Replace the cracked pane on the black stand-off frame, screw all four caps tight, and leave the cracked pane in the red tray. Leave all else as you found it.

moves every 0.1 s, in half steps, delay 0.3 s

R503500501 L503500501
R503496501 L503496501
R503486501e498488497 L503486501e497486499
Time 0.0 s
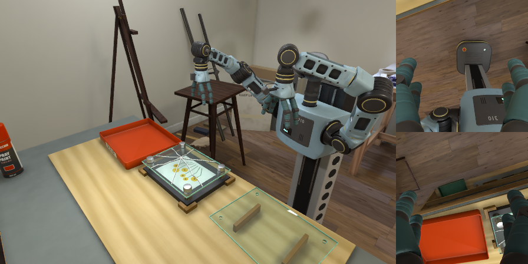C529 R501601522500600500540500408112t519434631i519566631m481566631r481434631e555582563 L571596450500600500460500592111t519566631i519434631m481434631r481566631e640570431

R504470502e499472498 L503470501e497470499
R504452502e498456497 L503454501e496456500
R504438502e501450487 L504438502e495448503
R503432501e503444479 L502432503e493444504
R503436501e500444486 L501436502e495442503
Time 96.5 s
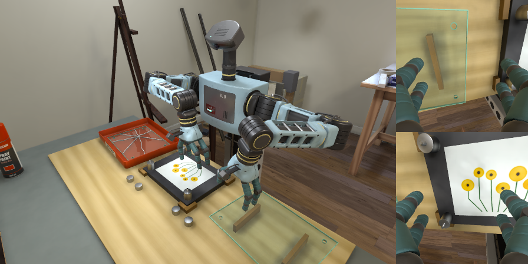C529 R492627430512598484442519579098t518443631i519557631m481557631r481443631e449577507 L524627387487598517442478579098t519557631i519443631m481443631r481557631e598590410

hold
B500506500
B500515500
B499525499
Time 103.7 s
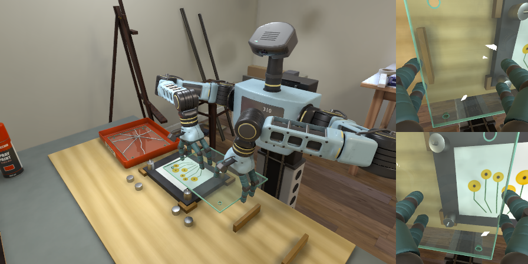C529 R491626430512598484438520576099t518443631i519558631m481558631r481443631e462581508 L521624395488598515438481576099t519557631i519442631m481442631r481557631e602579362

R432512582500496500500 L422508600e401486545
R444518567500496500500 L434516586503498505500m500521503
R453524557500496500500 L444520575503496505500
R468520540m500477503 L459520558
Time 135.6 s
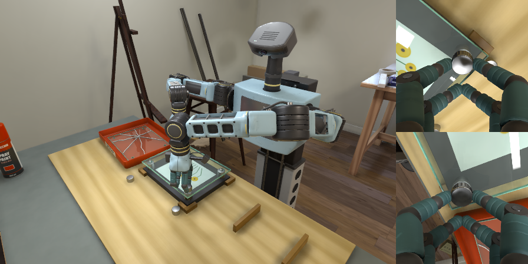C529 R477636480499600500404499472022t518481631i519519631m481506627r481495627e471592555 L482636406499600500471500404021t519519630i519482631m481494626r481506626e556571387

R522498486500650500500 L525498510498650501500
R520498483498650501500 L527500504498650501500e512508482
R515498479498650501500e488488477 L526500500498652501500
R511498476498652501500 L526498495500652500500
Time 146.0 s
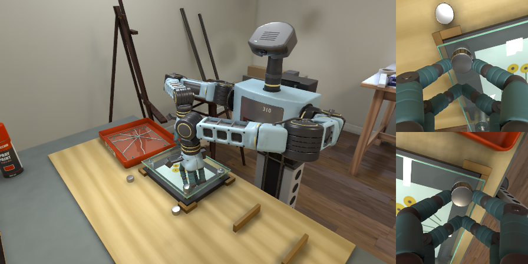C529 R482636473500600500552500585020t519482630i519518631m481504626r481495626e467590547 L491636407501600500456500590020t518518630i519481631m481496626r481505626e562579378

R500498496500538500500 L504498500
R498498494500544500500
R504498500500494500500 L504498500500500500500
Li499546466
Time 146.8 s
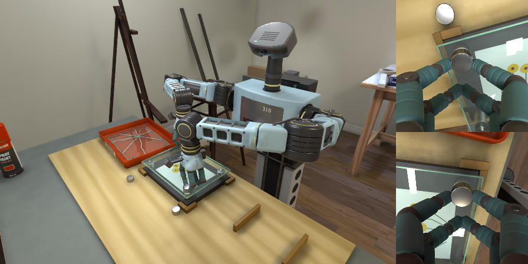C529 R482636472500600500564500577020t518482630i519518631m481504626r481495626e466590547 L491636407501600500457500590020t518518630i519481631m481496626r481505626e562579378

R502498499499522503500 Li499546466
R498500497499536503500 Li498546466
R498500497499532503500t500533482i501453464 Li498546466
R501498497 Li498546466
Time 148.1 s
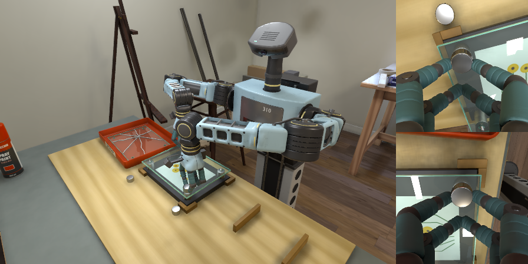C529 R481636472500600500575500566020t517482630i519518631m481504626r481495626e466590546 L491636406501600500458500591020t518518630i519481631m481496626r481505626e562579378

Li498546466
Li498546466
Li498546466
L503500498500506500500i498546466
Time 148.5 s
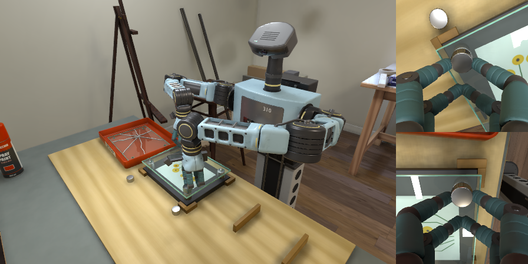C529 R481636472500600500575500566020t517482630i519518631m481504626r481495626e466590546 L491636406500600500475500597020t520518630i519481631m481496626r481505626e562580377

L504500495500524500500i498546466
L505500492500540500500i498546465
L505500492500536500500i499546465
Li499546465
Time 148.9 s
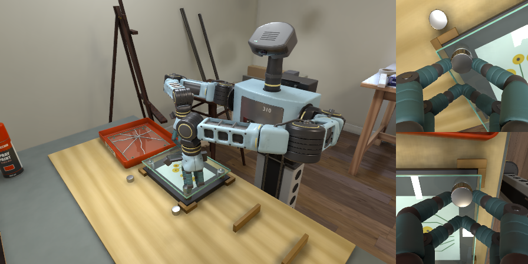C529 R481636472500600500575500566020t517482630i519518631m481504626r481495626e466590546 L491636406500600500476500597020t519518630i519481631m481496626r481505626e562580377

Li499546466
Li499546465
Li499546465
Rt501531483i500455466m500471477r500529477 Lt499470484i499544468m500529477r500471477
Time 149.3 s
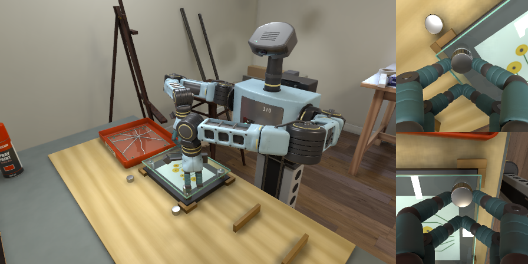C529 R481636472500600500575500566020t517482630i519518631m481504626r481495626e466590546 L491636405500600500493500600020t520518630i519481631m481496626r481505626e563580377

Rt501516494i500474488m500485491r500516491 Lt499485494i499525489m500516491r500484491
Rt500499500i500501500m500501500r500499500 L503498498t500501500i500499500m500499500r500501500
R502496499t500498500i500502500m500502500r500498500 L503496498t500502500i500498500m500498500r500502500
R502492499t500496500i500504500m500504500r500496500 L503492501t500504500i500496500m500496500r500504500
R497474495t501488500i500510499m500516502r500484502 L501476497t499511500i500488500m500483502r500516502
R490448488t501477500i500522499m500528504r500472504 L497452492t499524500i500478500m500472504r500528504
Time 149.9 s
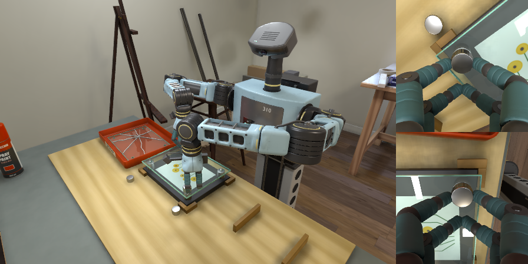C529 R481636472500600500575500566024t517481631i519521632m481506626r481494627e466590546 L491636404500600500494500600023t520520630i519480631m481494627r481507627e563580377

R476442477500488500500t501483500i500518499m500527504r500473504 L490446492501472502500t499517501i500483500m500473504r500527504
R462456467500470500500t501491500i500511499m500520502r500480502 L484458494501426502500t499509500i500490500m500480502r500519502
R452476462500452500500i500503500m500511501e488488463 L480474499500386500500t499500500r500510501
R445490459500442500500r500495500e488492463 L477486501500362500500r500505500
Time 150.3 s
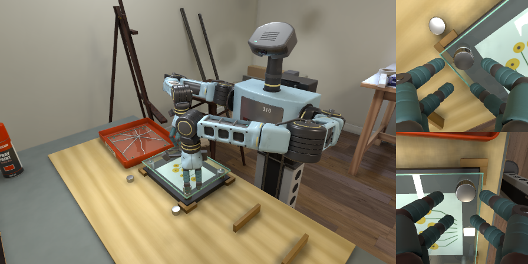C529 R480631471500600500575500566053t518465631i519534631m481524629r481476630e466589545 L490632404500600500494500600054t520536631i519466631m481476630r481524630e563579377

R442496459498440501500i500499500e489494464 L476494504500354500500m500497500r500503500
R442498459498438501500i500499500 L476496506500350500500
R441498457499438503500m500501500r500499500 L477498505500348500500
R441498457499438503500 L478498502500348500500e481486529
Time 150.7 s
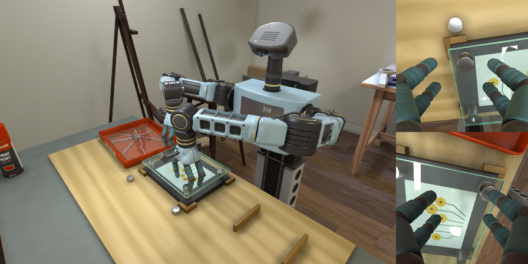C529 R472627465500600500556500583064t519460631i519541631m481538631r481462631e464587540 L487628403500600500438500578063t519540631i519461631m481462631r481538631e561576380

R441500457499438503500 L476498496500348500500
R440500458499438503500 L476498492498350501500
R438500459498438501500 L478498488499350503500
R438498459498436501500 L480498484499348503500
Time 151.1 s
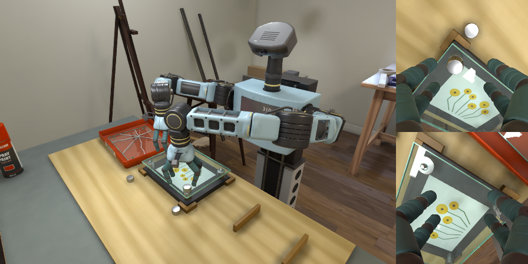C529 R462627458500600500525500597064t519460631i519540631m481539631r481461631e462587534 L482627404500600500400500506063t518540631i519461631m481461631r481539631e557574384

R435498459498436501500 L481498479501348502500
R435498459499438503500 L484498472500348500500
R435498459499438503500 L484500465500350500500
R434500457499438503500 L486502459500350500500
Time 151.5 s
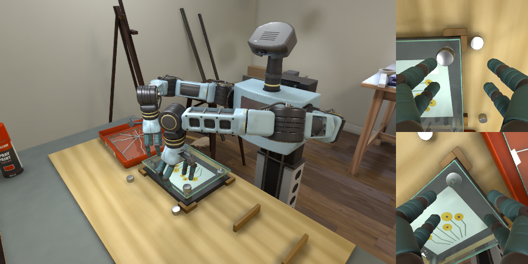C529 R451627451501600500490500600064t519460631i519540631m481539631r481461631e461587527 L478627402500600500429500429063t518540631i519461631m481461631r481539631e555573388

R434508457499438503500 L485510455501348502500
R432522458499438503500 L487524451501348502500
R447548465499450503500 L490548459500378500500
R465576480499468503500 L494574473500424500500
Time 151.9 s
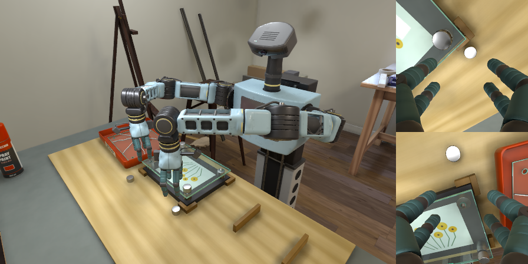C529 R440627444501600500457500590064t519460631i519540631m481539631r481461631e460587518 L475628396500600500506500400063t518540631i519461631m481461631r481539631e552573391

R485578491 L499572487
R496554498 L502548496
R502524499498498501500
R504506500
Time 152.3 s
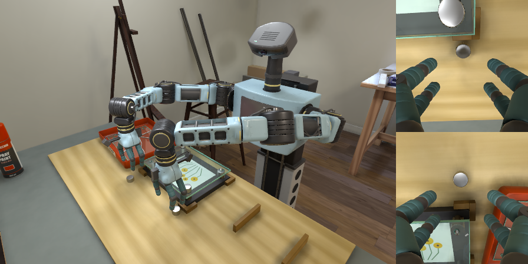C529 R432635439500600500436500577064t519460631i519540631m481539631r481461631e461589510 L473636390500600500563500423063t518540631i519461631m481461631r481539631e550577392

hold
hold
R504516500t500507500i500493500m500493500r500507500 L504516500t500493500i500507500m500507500r500493500
R506530498t500512500i500488500m500488500r500512500 L506530498t500488500i500512500m500512500r500488500
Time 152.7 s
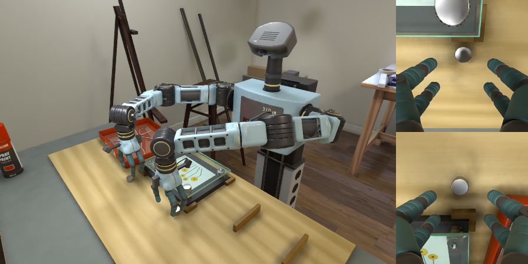C529 R431640439500600500434500575064t519460631i519540631m481539631r481461631e460592510 L473640390500600500566500424063t518540631i519461631m481461631r481539631e550579392

R506538498t500512500i500488500m500488500r500512500 L506538498t500488500i500512500m500512500r500488500
R505536497t500502500i500496500m500496500r500504500 L506536498t500498500i500504500m500504500r500496500
R506532498t500508499i500487498m500488498r500512498 L506532498t500492498i500512497m500512497r500488497
R504528500t500503499i500496499m500496499r500504499 L506528498t500497499i500505499m500504499r500496499
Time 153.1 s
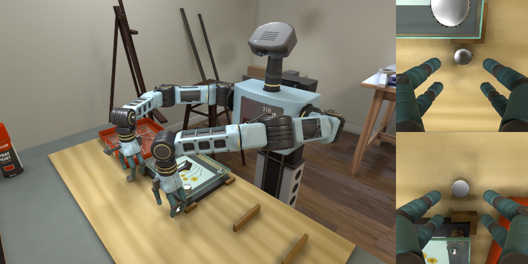C529 R432643438500600500434500575049t519468631i519533631m481532631r481468631e460593510 L473643390500600500565500424048t518532631i519468631m481468631r481532631e550580391

R504518500t500510498i500487497m500486497r500513497 L504518500t500490498i500514497m500513497r500487497
R503510501t500500501i500502501m500502501r500498501 Lt500499500i500503500m500502500r500498500
Lt500502501i500496501m500497501r500503501
Lt500504502i500493502m500494502r500506502
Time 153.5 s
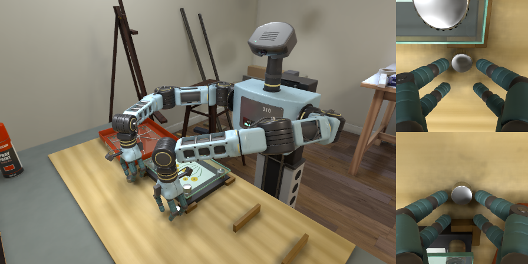C529 R432648438500600500434500575033t519475630i519524630m481524630r481476630e460595510 L473649389500600500565500424032t518525630i519477630m481476630r481524630e550583390

hold
Rt500499500 Li500498501
R504498500t500505500i500490500m500495500r500505500 Lt500489500i500509500m500510500r500491500
Rr500507500 L504498500500498500500t500497499i500504499m500503499r500497499
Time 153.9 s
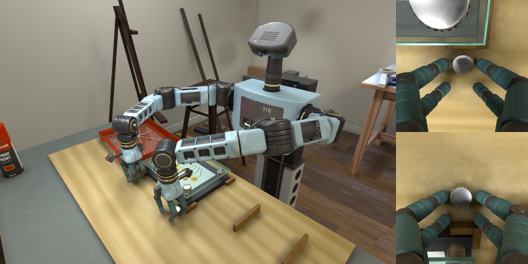C529 R432649438500600500434500575034t519475631i519525631m481525631r481475631e460595510 L473649389500600500565500424034t518526631i519475631m481476630r481524631e550583390

R504498500502498499500t500505500i500495500m500495500r500505500 Lt500494498i500510497m500509498r500491498
R504498500t500501500m500495500r500505500 Lt500492497i500514495m500512496r500487496
Rm500495500r500505500 L504500500498498501500i500513496
Rt500503499i500496499m500498499r500502499 Li500511497
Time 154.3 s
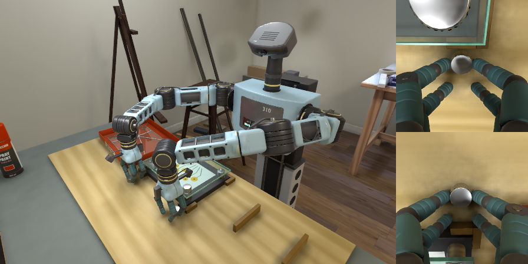C529 R432649438500600500434500575025t519478631i519519631m481522631r481479631e460595510 L473649389500600500566500425026t518521631i519479631m481480630r481520631e550583390

Rt500506498i500491497m500495498r500505498 L506498501500500500500m500503499r500497499
R504496500498502501500t500509497i500486495m500491496r500509496e501494494 L506496501500502500500m500501500
R504480500t500509497i500486495m500490496r500510496e501488497 L504480500
R504454500i500486495e500480493 L504454500
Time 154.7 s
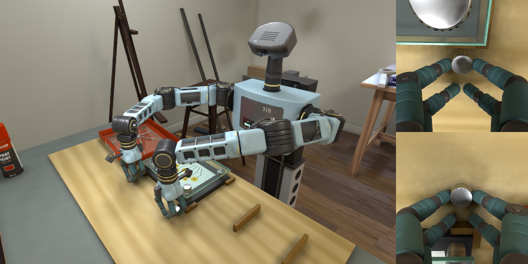C529 R432649438500600500434500575025t519479631i519520631m481517631r481483631e460595509 L473649389500600499566500425023t518520630i519480630m481491627r481509627e550583390

R504430500m500496499e502472492 L504428500
R504416500m500499500r500501500 L506414501
R505412504501482502500 L512410507500504500500
R504416509501448502500 L521410517500510500500e513454506
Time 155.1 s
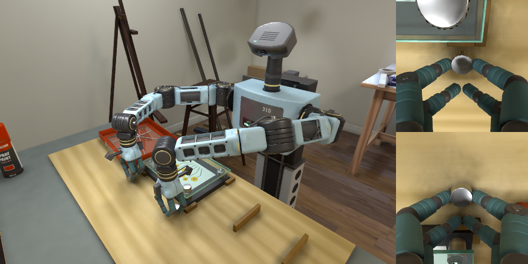C529 R432646438500600500434500576023t519480631i519519631m481508627r481492627e460594510 L473646389500600500566500425023t518519630i519480630m481491627r481509627e550582390

R508428519500416500500 L541426538500514500500e531444489
R517448530502398499500 L568452565500518500500e553438471
R527468535502392499500 L591476589502518499500e563442461
R534484538500390500500 L607492602502518499500e564446463
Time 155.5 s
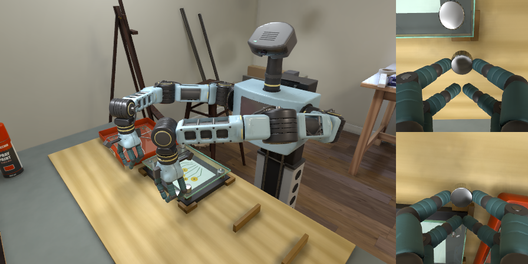C529 R432632439499600500424500565023t519480631i519519631m481508627r481492627e461588509 L474631391500600499563500423023t518519630i519480630m481491627r481509627e551575391

R536492537500388500500 L612498606502520499500
R534498535500388500500 L613500608502520499500
R535500532502388499500 L613500608502520499500
R535500528502390499500 L613500608502518499500
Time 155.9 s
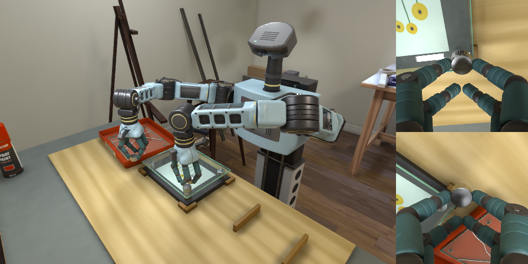C529 R436627444500600500401500510023t519480631i519519631m481508627r481492627e461587515 L488627405499600499555500417023t518519630i519480631m481491627r481509627e561565386

R533508522502390499500 L601508597502520499500
R526520514502388499500 L579524575501520497500
R516524506502406499500 L553528549501516497500
R508518502500440500500 L528522525
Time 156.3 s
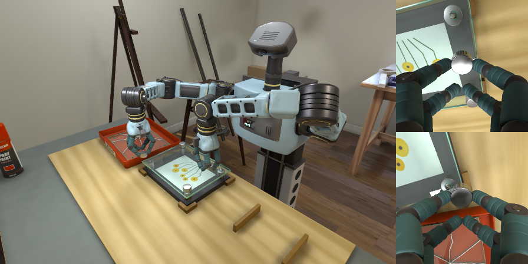C529 R441627449500600500413500450023t519480631i519519631m481508627r481492627e460588521 L505627422498600499546500411023t518519630i519480631m481491627r481509627e570558383

hold
L508504505502502499500
hold
hold
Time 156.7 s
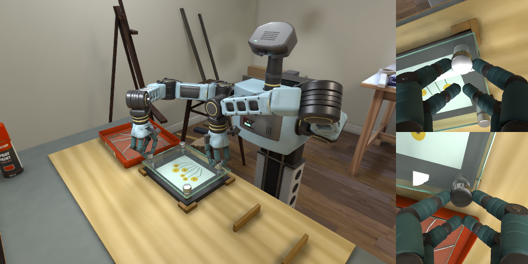C529 R443631450500600500446500416023t519480631i519519631m481508627r481492627e460590523 L513631430499600499539499408023t518519630i519480631m481491627r481509627e571556384

L503498501
hold
R503502498502494499500 L501502497500494500500
R502510496500482500500 L501508494500484500500
R502514496500470500500 L503512493502476499500
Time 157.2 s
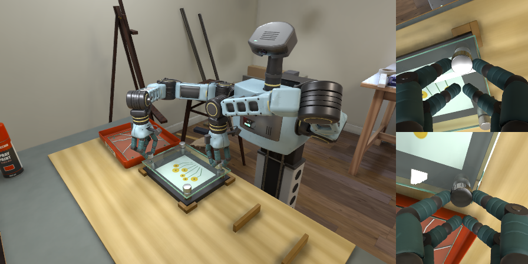C529 R443631450499600500448500415023t519480631i519519631m481508627r481492627e460590524 L513631430500600500538500408023t518519630i519480631m481491627r481509627e571557384

R501514494499464498500 L505512492503470501500
R502512496499468498500 L504512495501474502500
R502510496 L503510498
R502510499 L503510498500492500500
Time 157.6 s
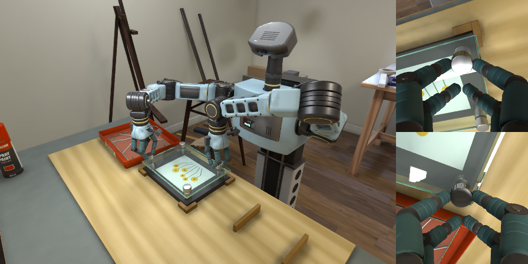C529 R443632450500600500455500411023t519480631i519519631m481508627r481492627e460590523 L513632430500600500544500410023t518519630i519480631m481491627r481509627e571557384

R503508501 L504508500
R503506501 L503508501
L503504501
hold
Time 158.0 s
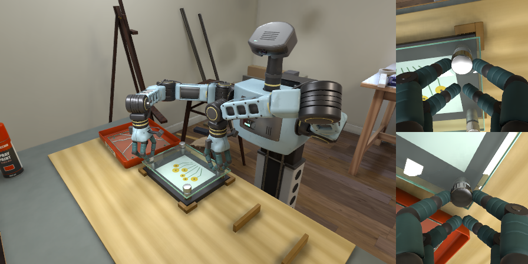C529 R443634449501600500467500406023t519480631i519519631m481508627r481492627e460591523 L513634429500600500554500416023t518519630i519480631m481491627r481509627e571557384

R504500500
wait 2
R503500501501508502500t500513496i500479492m500493497r500507497 L503500501498508501500t500489496i500518493m500506497r500494497
R504500502501518502500t500517494i500473488m500488494r500512494 L501500502498518501500t500485494i500524489m500512494r500488494
R504500507501536502500m500488494r500512494e502492506 L500500504498538501500t500484494i500525489m500512494
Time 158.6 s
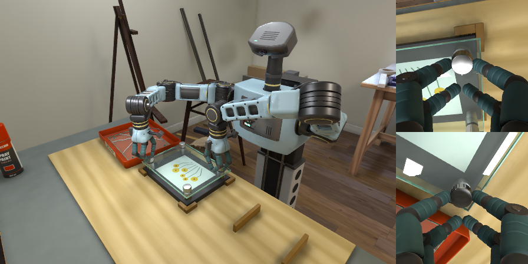C529 R443635449500600500467500405023t518480631i519519631m481508627r481492627e460592523 L513635429500600500555500416022t519520630i519481630m481491627r481509627e571557383

R507500507501558502500t500518494i500472488m500488494r500512494 L498500508500558500500t500483494i500526489m500511495r500489495
R512500511501590502500i500472487 L500500514500590500500
R516500514500620500500 L500500519500620500500
R520500513498640501500 L504500521500640500500
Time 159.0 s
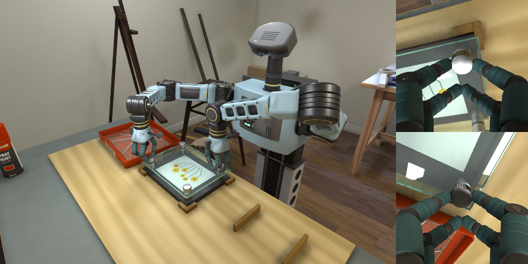C529 R443635450500600500456500410021t518481631i519518631m481506627r481495627e460591524 L513635430500600500543500410021t519519630i519481630m481494626r481506626e570557383

R524500511498650501500 L508500523498648501500e483528492
R527500504500652500500 L514500522498652501500e487528492
R526500500500654500500 L517502520500654500500e489528490
R526500495500654500500 L521502515500654500500
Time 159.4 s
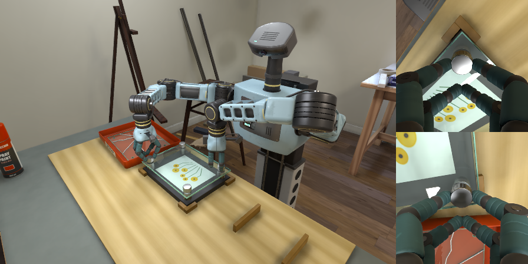C529 R445635452500600500411500455021t518481631i519518631m481506627r481495627e461591526 L513635432500600500480500402021t519519630i519481631m481494626r481505626e568562382

R524500489500654500500 L524500511500654500500
R522500486500654500500 L527502504500654500500
R519500481500654500500e499490484 L527502501500654500500
R515502479500654500500 L526502495500652500500
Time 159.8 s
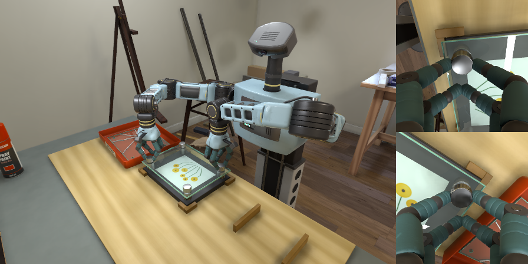C529 R449635452500600500408500538021t518481631i519518631m481506627r481495627e461591527 L515635436500600500413500451021t519519630i519481630m481494626r481505626e566566380

R511500476500656500500 L525500491500652500500
R505500475500656500500 L524502485500654500500e511526481
R498500475500654500500 L520502483500654500500
R495502477501654502500 L515502479500654500500
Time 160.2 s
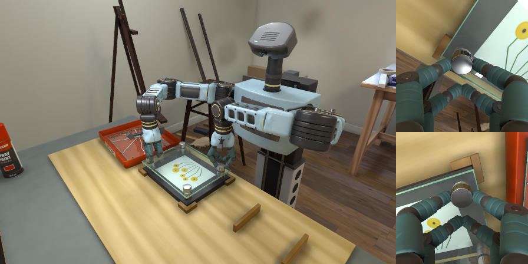C529 R451636450500600500468500595021t518481631i519518631m481506627r481495627e461590525 L519635436500600500406500534021t519519630i519481631m481494626r481505626e567572377

R490502478501654502500 L511502476500654500500
R486502483498654501500 L505502475500654500500
R481500486498654501500 L501500476498654501500
R480500491498654501500 L495500477498654501500e508520490
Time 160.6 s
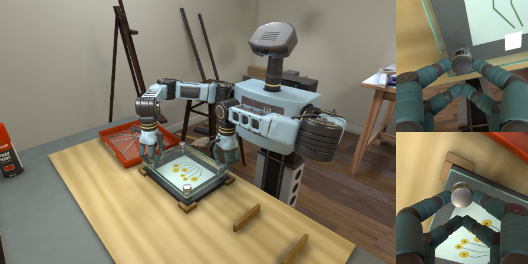C529 R451636446500600500552500586021t518481631i519518631m481506627r481495627e460589522 L522635433500600500464500593021t519519630i519481631m481494626r481505626e569576374

R478500495500654500500 L490500478497654499500
R478500502498654501500e501492497 L485502481499654498500
R480500506498654501500 L483502485499654498500
R482500512498654501500 L479502490500654500500
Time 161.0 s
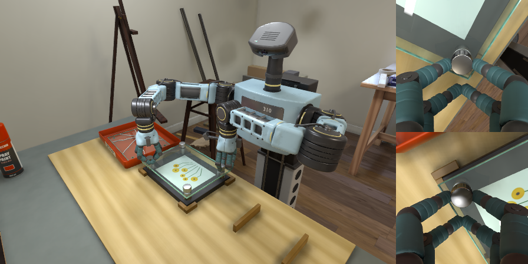C529 R448636444500600500599500517021t518481631i519518631m481506627r481495627e460589519 L521635429499600500547501588021t519519630i519481631m481494626r481505626e571581371

R484500515500654500500 L478502495500654500500
R489502519500654500500 L478500500498654501500
R491502520500648500500 L479502504498646501500
R496500517501608502500 L486500504498606501500
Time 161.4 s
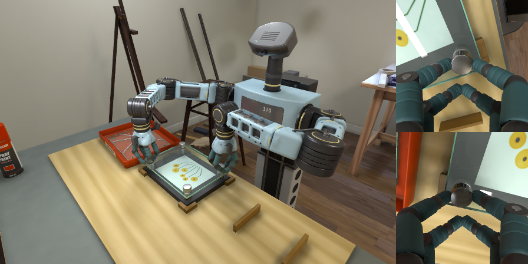C529 R444636445500600500577500436021t518481631i519518631m481506627r481495627e460588519 L518636427500600500598500522021t519519630i519481631m481494626r481505626e570584371

hold
L498502501500526500500
R501500502500508500500
hold
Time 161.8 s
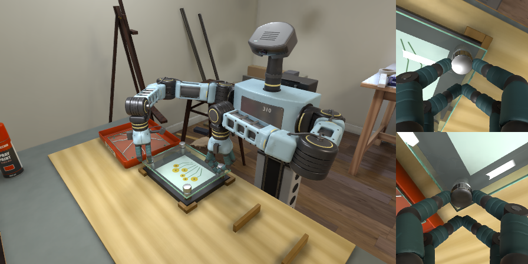C529 R443636447500600500515500401021t518481631i519518631m481506627r481495627e460588521 L515636427500600500588500452021t519519630i519481631m481494626r481505626e568587372

hold
hold
R502500499498498501500t500509497i499485495m500494497r500506497 L503500501498496501500t500492497i500514495m500506497r500495497
R503498498498494501500t499500500i500499500m500501500r500501500 L503498501497492499500t500501500i500500501m500499500r500499500
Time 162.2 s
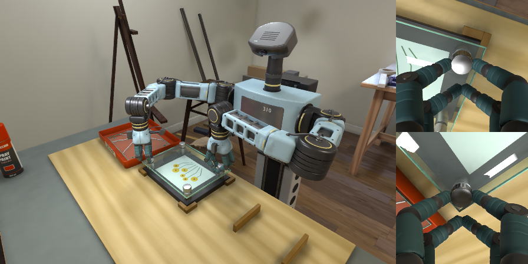C529 R443636448500600500508500400021t518481631i519518631m481506627r481495627e460588522 L515636428500600500584501445021t519519630i519481631m481494626r481505626e567587372

R504498495498480501500t500498500i500502500m500502500r500498500 L506498498497478499500t500502500i500498500m500498500r500502500
R505498492500458500500t500496500i500504500m500504500r500496500 L508500497500458500500t500504500i500496500m500496500r500504500e506486498
R507498488501420502500t501493500i500507500m500511502r500487502 L514500496500420500500t500506500i500494499m500489502r500512502e511484495
R511498484501386502500t501493500i500507500m500514503r500485503 L521500496501386502500t500507500i500494499m500487503r500514503
R517498482501362502500t500498500i500504500m500513503r500486503e500496481 L528498499501360502500t500503500i500497500m500487503r500514503
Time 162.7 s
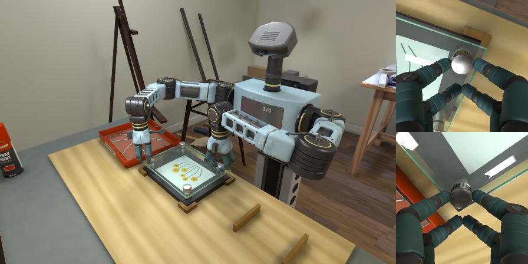C529 R443636447500600500515500401026t518479631i519520631m481508627r481493627e460588522 L515635427500600499587500451026t519521630i519479631m481492627r481507627e567587372

R520498483500350500500i500501500m500509502r500491502e500494481 L528498503501350502500t500500501m500491503r500510503
R525498486500344500500t500502500m500506502r500494502 L527498509500344500500m500494502
R525498491500344500500 L523500514500344500500m500496501r500504501
R527500497500344500500 L519500519500344500500
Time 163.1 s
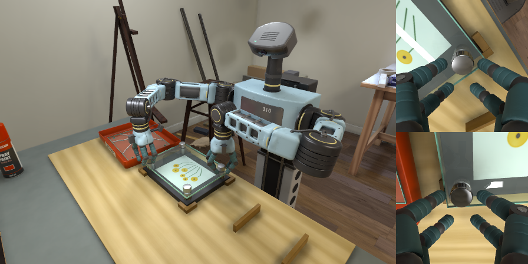C529 R444636445499600500569500428038t519473631i519526631m481521630r481479630e460588520 L518636427500600500599500511037t519527630i519474630m481480629r481521629e569585371

R525500503500344500500m500501500r500499500 L516500521501342502500
R526500507500344500500 L512500523501342502500e495476510
R525498513501344502500 L508498523501342502500e493470514
R521498517501344502500 L502498525501342502500e487468520
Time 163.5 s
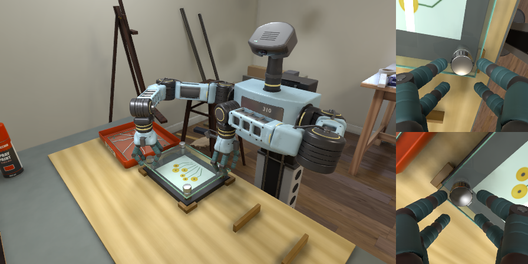C529 R448636443500600500600500506036t519474631i519526631m481525631r481475631e460588519 L521636429500600499555501583035t519526631i519474631m481475631r481525631e570582371

R517498520500342500500 L496500524500344500500e485468521
R512500523502342499500 L491500523500344500500
R508500523502342499500 L486500519501342502500
R502498525500344500500 L483498514501342502500
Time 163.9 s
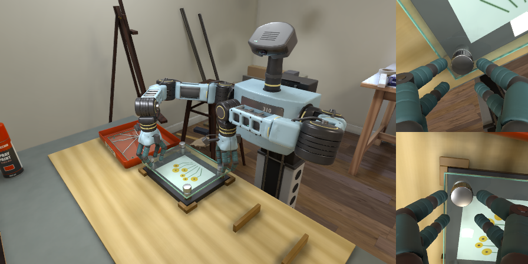C529 R451636445499600500559501581036t519474631i519526631m481525631r481475631e460589521 L522636433500600499471500596035t519526631i519474631m481475631r481526631e569577373

R496498524500344500500e502500522 L479498509501342502500
R493498522500344500500 L479498504501344502500
R489498519501344502500 L478500500501344502500
R484498515501344502500 L480500494499344503500
